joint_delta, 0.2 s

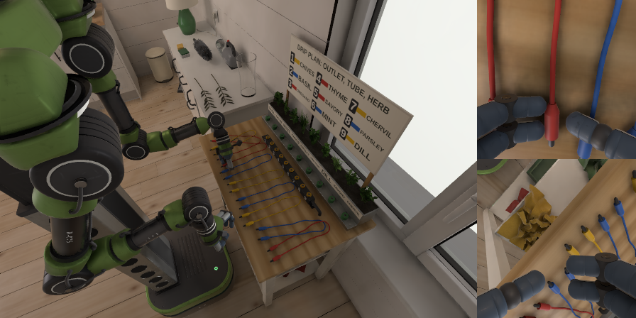R joints -2 -40 142 -17 -102 -49, 274 -208 843, 45 21 -87, 52 73 45, 18, tips 0 -18 129, 12 17 131, -12 17 131. L joints -6 -11 110 39 -94 106, 378 128 760, -7 0 -100, 6 -100 0, 16, tips 0 16 128, 12 -17 130, -12 -17 131. Torso joints 600. Base. Camera 248 -542 1608, 18 62 -77, 92 -37 -9

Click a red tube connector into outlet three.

R500500500500499499499t500500500i500500500m500500500 L500500497500502499493t500496501i500505500m500505500 B500500500
